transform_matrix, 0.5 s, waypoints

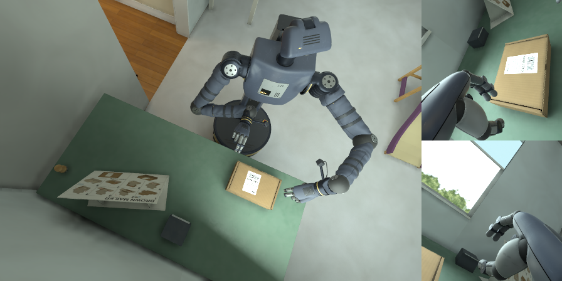R 430 -98 974, 87 -17 -47, 46 -9 88, 42, tips 15 18 125, 24 75 126, 7 75 126, -10 41 66, -21 39 60. L 577 197 985, 1 0 -100, -48 88 -1, 40, tips 15 -19 124, 24 -74 125, 6 -74 126, -10 -40 66, -21 -39 60. Base. Camera 719 -231 1981, -29 -1 -96, -22 97 5
right matrix: 0.194 0.459 0.867 0.430 0.981 -0.092 -0.171 -0.098 0.001 0.883 -0.468 0.974; gripper: 0.042; thumb: 0.015 0.018 0.125; index: 0.024 0.075 0.126; middle: 0.007 0.075 0.126; ring: -0.010 0.041 0.066; little: -0.021 0.039 0.060
left matrix: -0.876 -0.483 0.007 0.577 -0.483 0.876 -0.003 0.197 -0.004 -0.006 -1.000 0.985; gripper: 0.040; thumb: 0.015 -0.019 0.124; index: 0.024 -0.074 0.125; middle: 0.006 -0.074 0.126; ring: -0.010 -0.040 0.066; little: -0.021 -0.039 0.060
base: 0.000 0.000 0.000

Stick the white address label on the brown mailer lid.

done
